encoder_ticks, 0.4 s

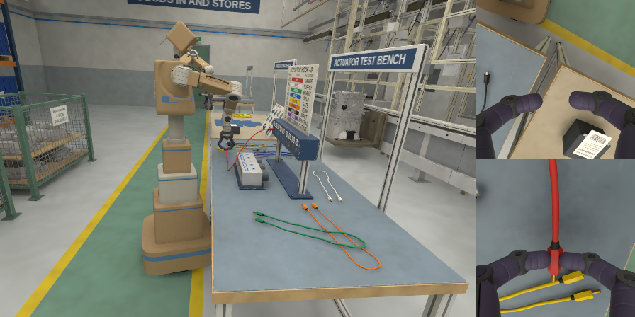R joints 80 4 -122 89 -48 -11 7, 334 -65 27, 4 14 -99, -97 25 0, 7, tips 0 -13 129, 0 11 129. L joints -40 130 31 131 -59 11 86, 293 363 239, 0 0 -100, -31 95 0, 25, tips 0 21 130, 0 -21 130. Torso joints 595. Base. Camera -133 -1748 550, 30 90 -32, 95 -30 5
2955,2096,662,3056,1497,1918,2130,7,0,-13,129,0,11,129,1587,3524,2403,3541,1382,2171,3030,25,0,21,130,0,-21,130,595,0,0,2048

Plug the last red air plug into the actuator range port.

3007,2267,746,3287,1462,1754,2518,0,0,0,122,0,-7,118,1588,3523,2402,3541,1382,2171,3030,25,0,21,130,0,-21,130,595,0,0,2048
